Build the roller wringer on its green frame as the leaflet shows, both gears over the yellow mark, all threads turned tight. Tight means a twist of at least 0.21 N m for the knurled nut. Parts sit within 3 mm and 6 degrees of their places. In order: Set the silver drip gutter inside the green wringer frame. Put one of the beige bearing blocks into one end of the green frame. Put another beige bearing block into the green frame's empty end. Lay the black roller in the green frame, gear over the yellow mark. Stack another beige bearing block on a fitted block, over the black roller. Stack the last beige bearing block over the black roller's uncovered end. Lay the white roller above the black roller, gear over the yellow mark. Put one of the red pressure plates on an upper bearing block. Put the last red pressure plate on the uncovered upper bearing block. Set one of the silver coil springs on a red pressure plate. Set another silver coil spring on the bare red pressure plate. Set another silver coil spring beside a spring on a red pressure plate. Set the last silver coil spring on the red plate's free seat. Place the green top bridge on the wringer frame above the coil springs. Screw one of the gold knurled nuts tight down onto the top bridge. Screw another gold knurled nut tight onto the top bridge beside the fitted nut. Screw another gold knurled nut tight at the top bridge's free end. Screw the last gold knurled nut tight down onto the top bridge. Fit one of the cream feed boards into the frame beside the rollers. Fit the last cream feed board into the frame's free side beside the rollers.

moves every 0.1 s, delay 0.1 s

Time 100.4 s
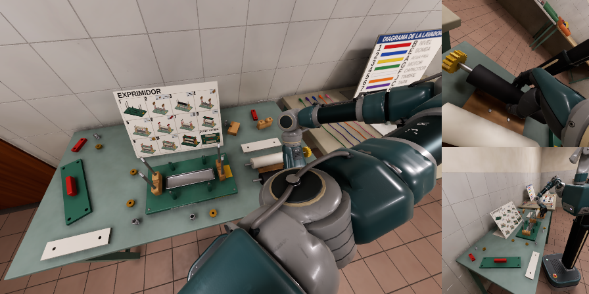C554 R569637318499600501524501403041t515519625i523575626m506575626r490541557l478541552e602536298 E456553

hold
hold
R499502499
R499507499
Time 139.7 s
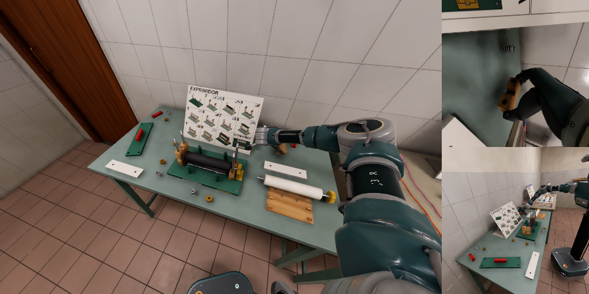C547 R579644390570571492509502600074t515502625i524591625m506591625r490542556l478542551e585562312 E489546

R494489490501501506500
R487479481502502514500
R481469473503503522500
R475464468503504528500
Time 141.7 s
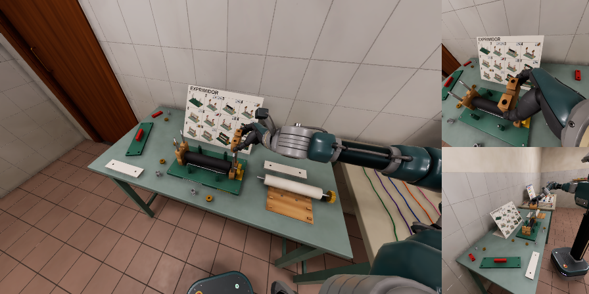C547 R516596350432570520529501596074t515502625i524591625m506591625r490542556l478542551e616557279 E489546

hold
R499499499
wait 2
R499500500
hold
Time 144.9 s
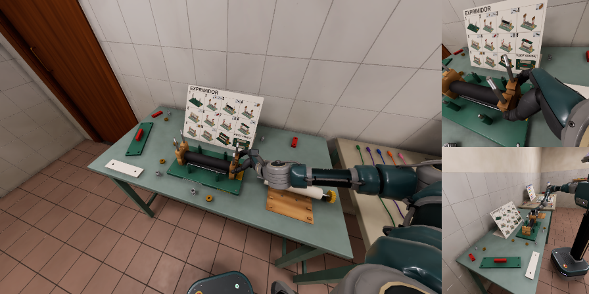C547 R518630350432570520529500596077t516500625i524592626m506592625r490543556l478542551e613566282 E489546

R536483487498501492500t500499500i500503500m500503500
R548490484495500485500t500495500i500505500m500506500r500499502l500499501
R554497482493500479500t500494500i500506500m500507500r500498506l500498505
R555501481492500477500i500505500r500499504l500499504
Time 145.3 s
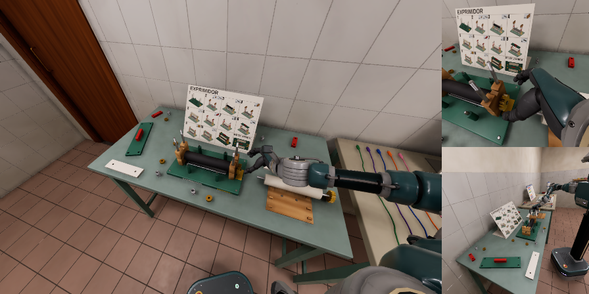C547 R535624345444581518530500595084t515497625i524596626m506596625r490542557l478541551e621560267 E489546

R556503481492500476500r500497504l501498504
R555503481492500476500r500499505l501499504
R552503482493500477500l501499504e504499472
R547504484493500479500e502500477
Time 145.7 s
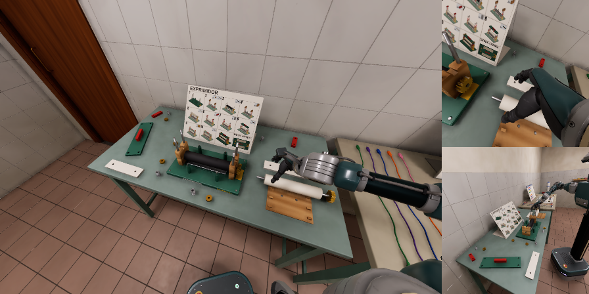C547 R561626337476597508531500595092t515494625i524600626m506600625r490540563l479539557e624558253 E489546

R538505487494500483500r500500502e501500484
R528507490496500487500l500500501e501498490
R516509494498500492500e499499496
R506510498e499501500
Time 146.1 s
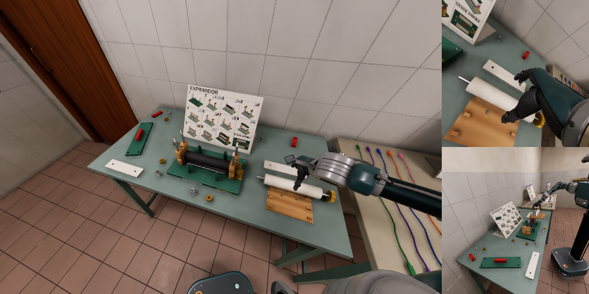C547 R577629332498600501531500595092t515493625i524600626m506600625r490540566l479539559e624558248 E489546

R500506499500500499500
hold
hold
hold
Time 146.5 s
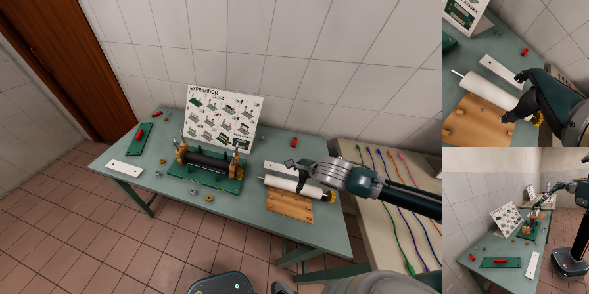C547 R578632332500600501531499595092t515493625i524600626m506600625r490540566l479539559e624558249 E489546

R499509500t500502500i500498500m500498500
R499519500t500505500i500495500m500495500
R499524500
R498524499t500504500i500496500m500495500
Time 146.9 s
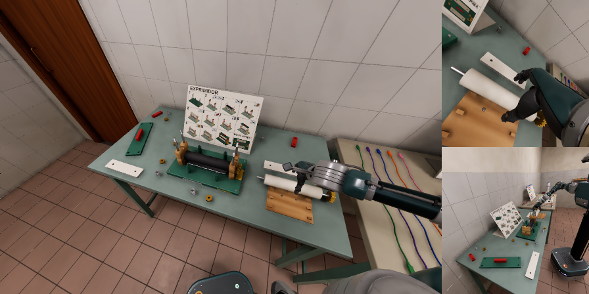C547 R578638332500600501531500595083t515498625i524596626m506596625r490540566l479539559e624559252 E489546

R498520499t500504500i500496500m500495500
R499515499t500504500i500496500m500495500
R499510499t500504500i500496500m500495500
R500507499t500504500i500496500m500495500
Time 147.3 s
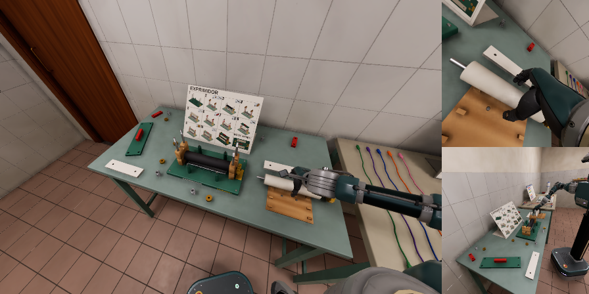C547 R578646332499600500531500595074t515502625i524591626m506591625r490540566l479539559e623559256 E489546

Rt500504500i500496500m500495500
R499500499t500504500i500496500m500495500
Rt500504500i500496500m500495500
Rt500504500i500496500m500495500
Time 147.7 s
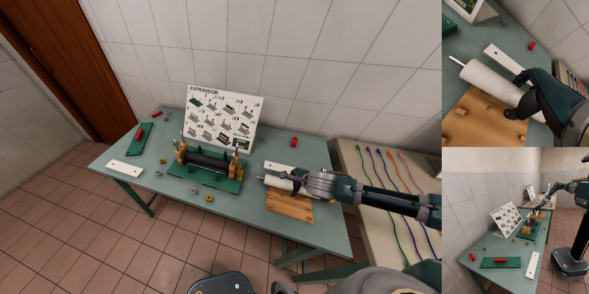C547 R578647332500600501531500595064t515507625i524586626m506584625r490540566l479539559e623559257 E489546

Ri500496500m500495500
Rt500504500i500496500m500495500
Rt500504500i500496500m500495500
Rt500504500i500495500m500495500
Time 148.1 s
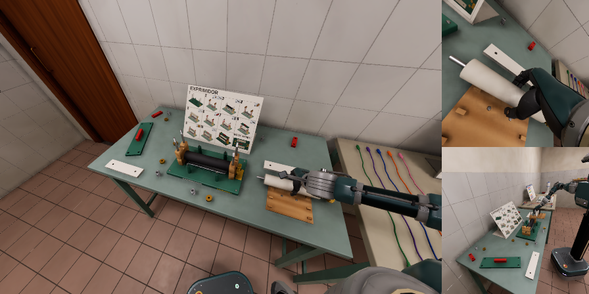C547 R578647332499600501531500595054t515511625i524582626m506578625r490540566l479539559e623559256 E489546

Rt500504500i500495500m500495500
Rt500504500i500495500m500495500
Rt500504500i500494500m500499500
Rt500504500i500494500
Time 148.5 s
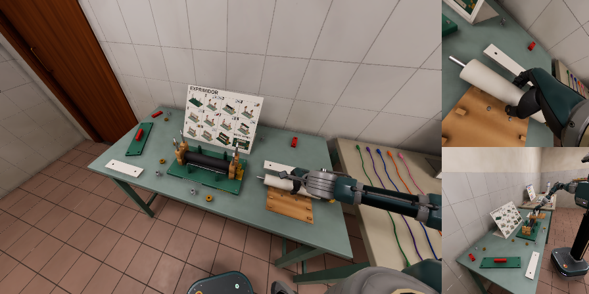C547 R578647332499600501531500595045t515515625i524576626m506575626r490540566l479539559e623559256 E489546

Rt499500500i500498500
Rt500511498i499495499m500493498r500501499l500500499
Rt501523495i499489497m500487496r500500497l501500498
R499497498t503532491i498484496m499483494l501500497
R499488499r500500497
R499479499t503531491i498483496m499482494r500500497l501500497
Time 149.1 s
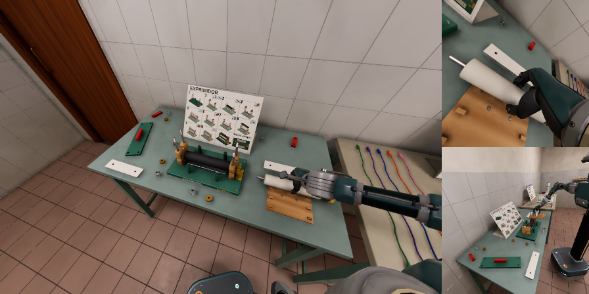C547 R578644332499600500531500595041t516518624i523574625m506574625r490540563l479539557e623559255 E489546

R499479499r500500497
R499484499r500500497l500500498
R499490500t502531491r500500497l500500498
hold
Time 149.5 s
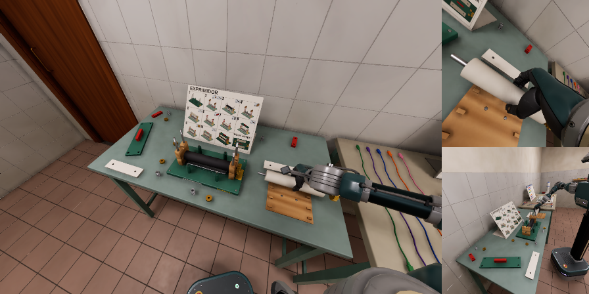C547 R578639332500600501531500595041t516518624i523574625m506573625r491540559l479539554e624558252 E489546

Rr499501498l500501498
hold
R498495499
R493485500t501531491i499483496r500501499l500501499
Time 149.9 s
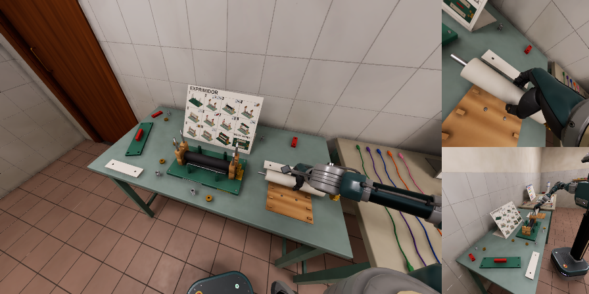C547 R577638332499600500531500595041t516518624i523574625m506573625r490541558l479540552e624558252 E489546

R486473503
R478460505
R472450506r500501499l500501499
R468446508
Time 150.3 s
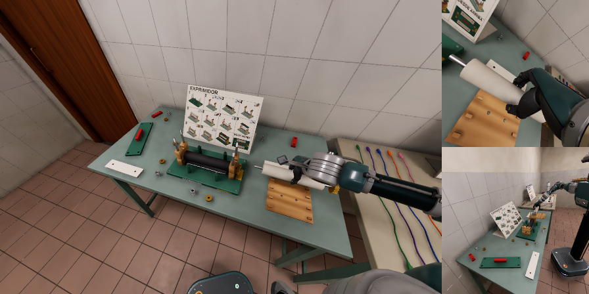C547 R569624334500600501531499595041t515518624i524573625m506573625r490541557l478541551e623558256 E489546

R464447509
R459451511499499499500
R455455513e481489550
R450462515e474484556
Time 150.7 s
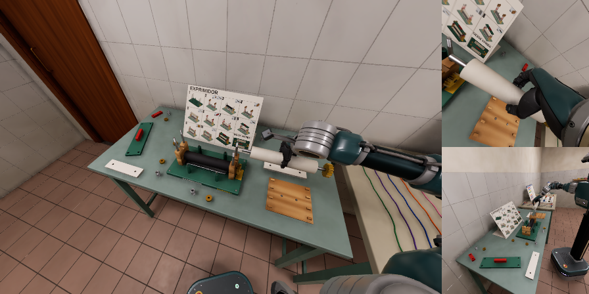C547 R553603339500600500530500595041t515518624i524573625m506573625r490542556l478542551e618556274 E489546

R446469516e468483557
R444478517e462484555
R442485518e458486551
R441491518501499500500e452489547
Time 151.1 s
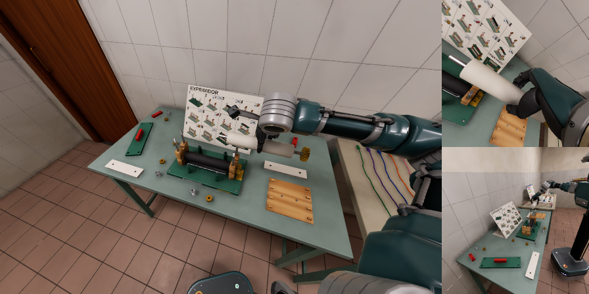C547 R529594347501600500530500595041t515518624i524573625m506574625r490542556l478542551e601549299 E489546

R440495518e450492542
R440497519e445495538
R440500519500499500500e445495532
R442506518
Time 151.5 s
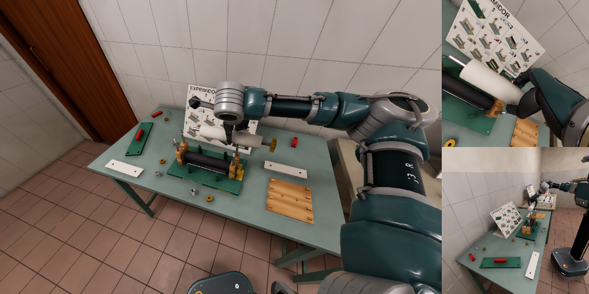C547 R503594355501600499529500596041t515518624i524573625m506573625r490542556l478542551e578546315 E489546

R448514516
R463529511
R480540505
R492540501e490519504
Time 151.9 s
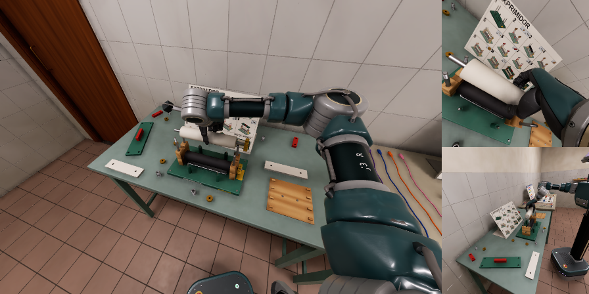C547 R487608360501600499529501596041t515518624i524573625m506573625r490542556l478542551e562552322 E489546

R496531500501500500500e495513502
R497520499
R499512499
R500504499t503531491m499483495r500501499
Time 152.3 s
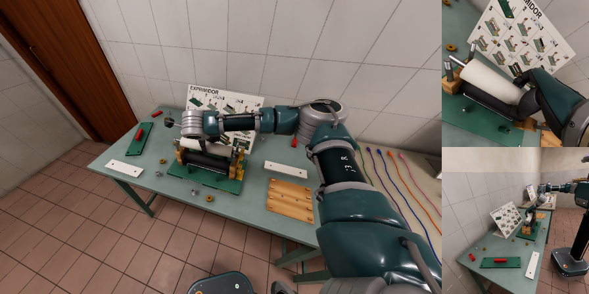C547 R486617361501600500529500596041t515518624i524573625m506573625r490542556l478542551e560556323 E489546

R500499499
hold
hold
hold
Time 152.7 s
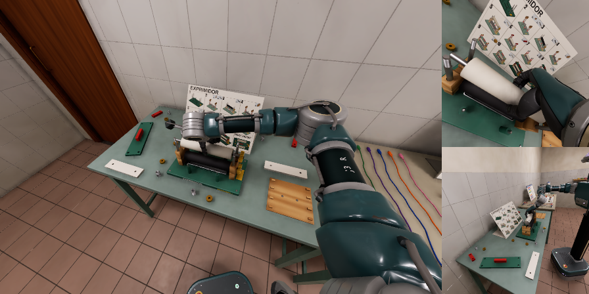C547 R486617361501600500529500596041t515518624i524573625m506573626r490543556l478542551e560557323 E489546

hold
hold
R500497498
hold
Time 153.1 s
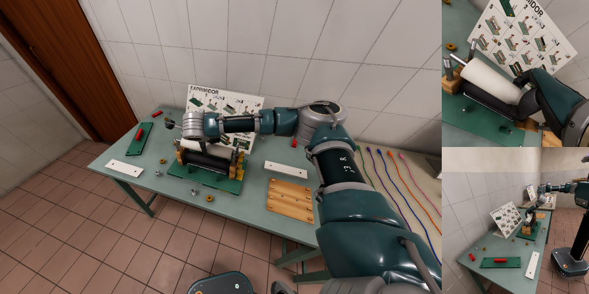C547 R486617361501600500529500596041t515518624i524573625m506573626r490543556l478542551e560557323 E489546

hold
hold
R498506499499500498500
R498514499499501498500
R498515498
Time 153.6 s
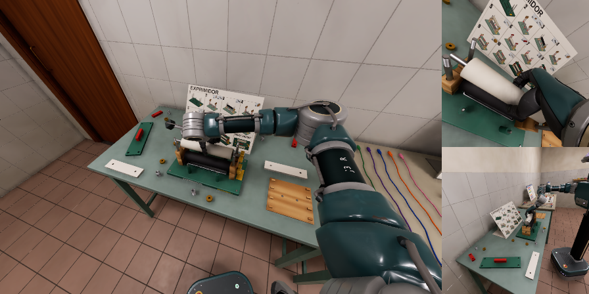C547 R486620361502600499529500596041t515518624i524573625m506573626r490543556l478542551e559558323 E489546

R499511498500500499500
R500508498
R500506499
R499505499
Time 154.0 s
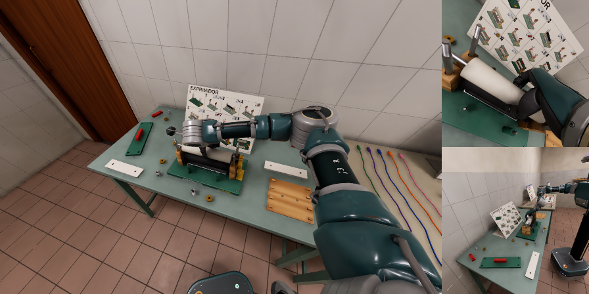C547 R486625360503600499529500596041t515518624i524573625m506573626r490543556l478542551e558561323 E489546

R499503499
R499501498
hold
hold
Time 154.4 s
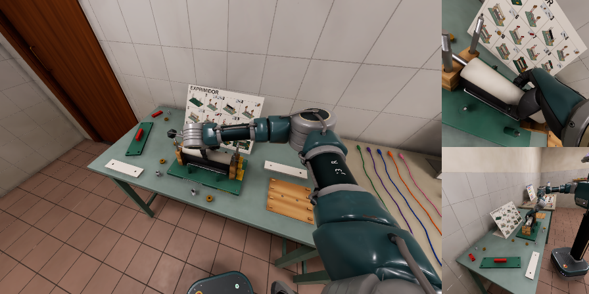C547 R486627360503600499529500596041t516518624i524573625m506573626r490543556l478542551e558562323 E489546

Rt501516497i499492498m500491497
R499495499t500501500i500499500m500499500
R499484499t500499500i500501500m500501500e501491500
R501472501500500501500t500499500i500502500m500502500e504484500
R513469510502503505500t500499500i500502500m500502500e519485496
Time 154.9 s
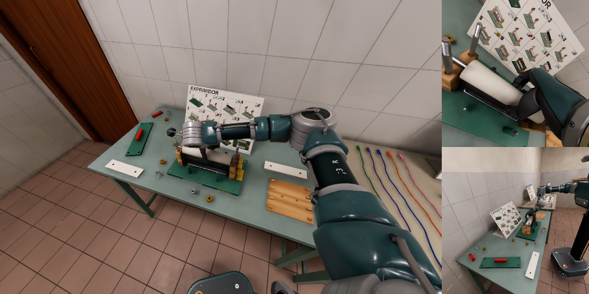C547 R486621361502600499529500596043t516516624i524574625m506574626r490543556l478542551e559559323 E489546

R528477520503505509500t500496500i500506500m500506500r500499502l500499501e536493490
R545488524504504509500t500492500i500511500m500511500r500498506l501498505e548498484
R556499520503503507500t500488500i500515500m500515499r500499505l500499504e552504479
R560504517503503506500t500485500i500517500m500517499r500499507l501498504e552505475
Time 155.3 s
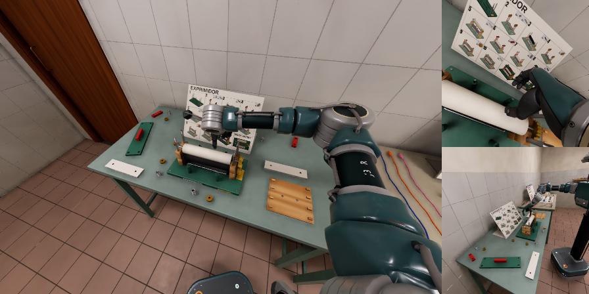C547 R503615371490599504535500594062t515508625i524585626m506585626r490541560l478540554e577557317 E489546

R560505516503503505500t500484500i500515501m500517500l500499504e547504472
R560505515502503505500t500485499i500514499m500515500r500499504l501499504
R561505515503503505500i500508499l500501503
R561505515503502504500i500504499r500500502l500500502
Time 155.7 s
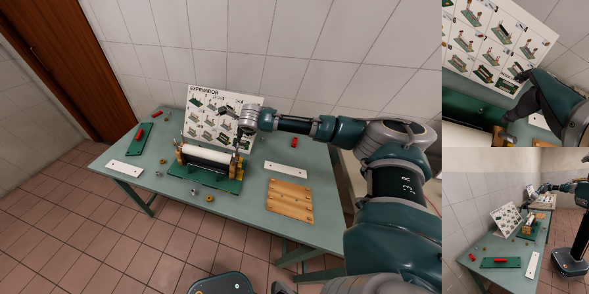C547 R532618379482598509539499592096t515490624i524604625m506605626r490540565l479539559e596559304 E489546

R561504515503502504500l500500501
R560505516502503505500e524500474
R561506516502503504500e519499477
R560507516503502504500e516502479
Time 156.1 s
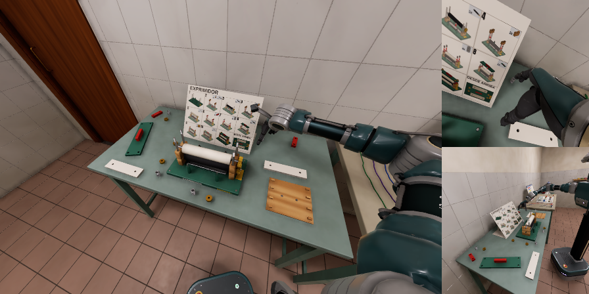C547 R559620387476596513543499590096t515489623i524605625m506605625r490540566l479539560e607560292 E489546

R559510515502502503500e512503483
R559513516502502502500e507505489
R558515517502501502500e503505495
R558517516502501502500e499505502
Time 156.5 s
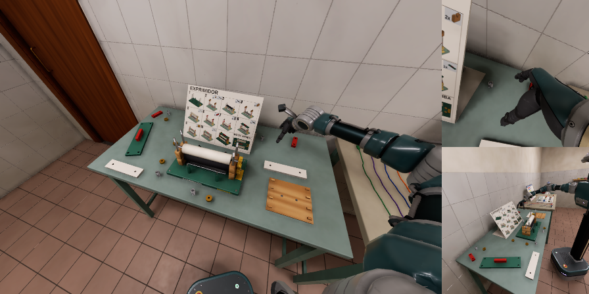C547 R581625394473595515544499590096t515489623i524605625m506605625r490540566l479539560e610561287 E489546

R557517516
R552516515501501500500
R546516514501501500500
R536515511
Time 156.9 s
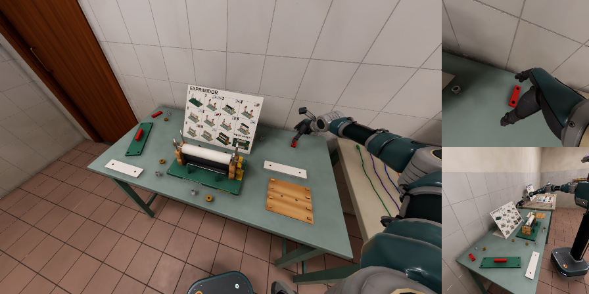C547 R604633402471594516545498589096t515489623i524605625m506605625r490540566l479539560e607565291 E489546

R525515508501500500500
R511512504
R502509501
R498504500
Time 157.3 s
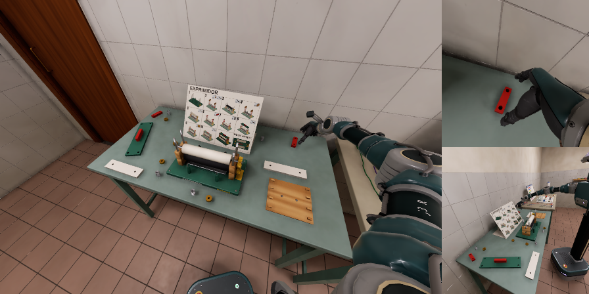C547 R611639405471594517545498589096t515489623i524605625m506605625r490540566l479539560e603570295 E489546

hold
R498499498
hold
hold
hold
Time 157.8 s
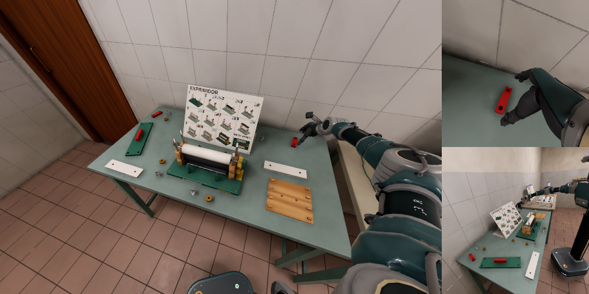C547 R611640405471594517545498589096t515489623i524605625m506605625r490540566l479539560e603571295 E489546

hold
R497498497
hold
hold
hold
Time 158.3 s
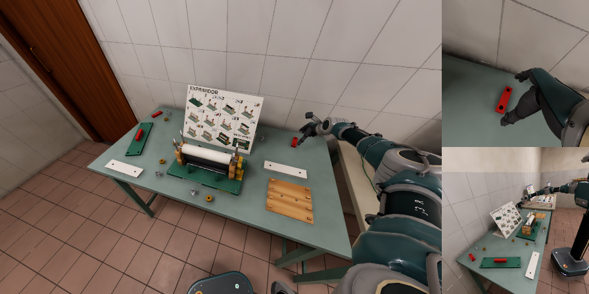C547 R611640405471594517545498589096t515489623i524605625m506605625r490540566l479539560e603571295 E489546

R495508500t500506501i500497501m500498500
R492518502t500508501i500495501m500495500
R491520503t500508501
R493516502500501500500t499506500i500496500m500495500
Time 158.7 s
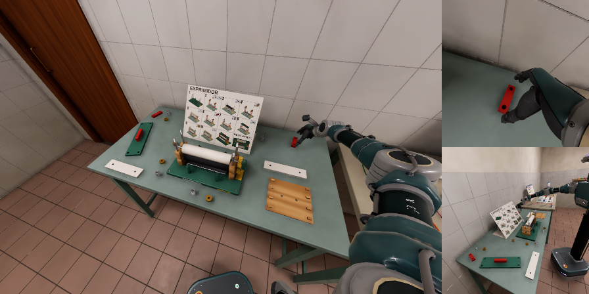C547 R609647406471594517546498589088t516497625i524600626m506601625r490540566l479539560e600574298 E489546

R495512500t499505500i500496500m500495500
R496508499t500504500m500495500
R497503499t500505500i500496500m500495500
Rt500505500i500497500m500495500
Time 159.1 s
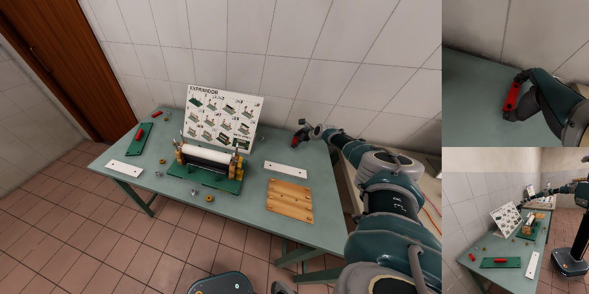C547 R608650407471594517546498589079t515501624i524596626m506596625r490540566l479539560e597577299 E489546

Rt500502500i500497500m500495500
Rt500503500i500501500m500499500
Rt500512501i500496501m500496500r500500498l500500498
Rt501520500i499493501m500492500r500500497l501500497
R498497498t501522500i499490501m500490500
R498496498m500489499r500500497l501501497
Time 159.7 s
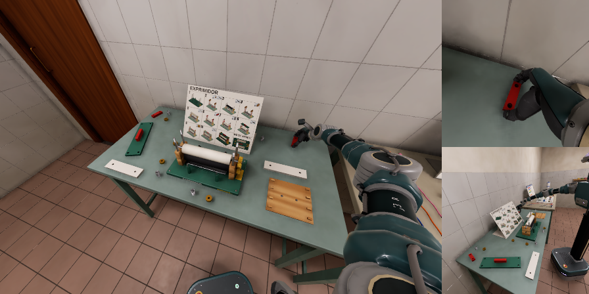C547 R608650407471594517546498589075t515504625i523595626m506594625r490540564l479539558e597577299 E489546

R498490497r500500497
R498484497t500520499l501500498
R498484498r500500497l500500498
R499489498
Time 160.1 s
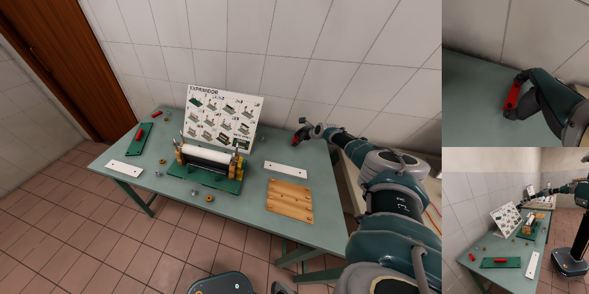C547 R608646407471594517546498589075t515504625i523594626m506594625r491540561l479539555e599574298 E489546

Rr499500497l500500498
R498497498
Rr500501498l500501498
hold
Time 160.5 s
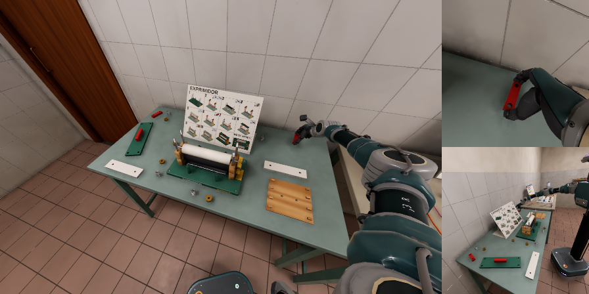C547 R608645407471594517546498589075t515504625i523594626m506594625r490540558l479540552e600574298 E489546

R497497497
R489492493r499501499l500501499e506490496
R478486487500499500500
R466479479
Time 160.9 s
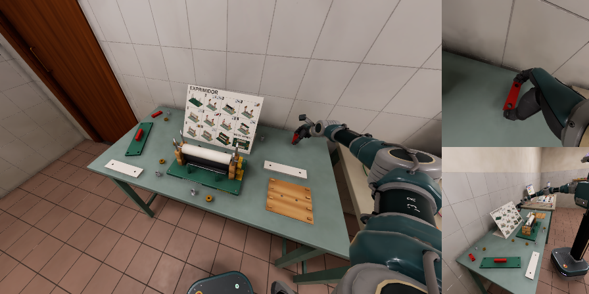C547 R603642404471594517546498589075t515504625i523594626m506594625r490542557l478541551e603569295 E489546

R457475474500499500500r500501499
R452472472
R451472471499499500500
R451472472
